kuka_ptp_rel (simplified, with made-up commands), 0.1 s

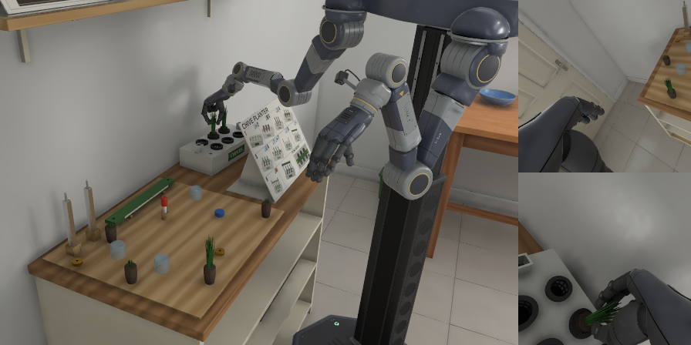R joints 90 42 -1 44 30 -61 -54, 182 -764 146, 0 0 -100, 73 -69 0, 18, tips 14 28 125, 24 61 126, 6 61 125, -10 42 60, -21 40 55. L joints -13 26 1 126 -8 -115 5, 428 144 384, 0 0 -100, -100 0 0, 96, tips 15 12 123, 21 -106 124, 4 -106 125, -13 -107 122, -28 -104 102. Torso joints 835. Base. Camera 1129 804 835, -54 -71 -45, -81 58 5

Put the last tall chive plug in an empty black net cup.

R: PTP_REL {A1 0.02, A2 0.13, A3 -0.10, A4 3.42, A5 -0.65, A6 -3.19, A7 1.70}
R: GRIP(35.1)
R: SET_thumb({thumb_x 0.5, thumb_y -2.1, thumb_z 0.0})
R: SET_index({index_x 0.0, index_y 4.0, index_z 0.0})
R: SET_middle({middle_x 0.0, middle_y 3.6, middle_z 0.0})
R: SET_ring({ring_x 0.0, ring_y -1.0, ring_z 1.5})
R: SET_little({little_x -0.2, little_y -0.5, little_z 1.4})
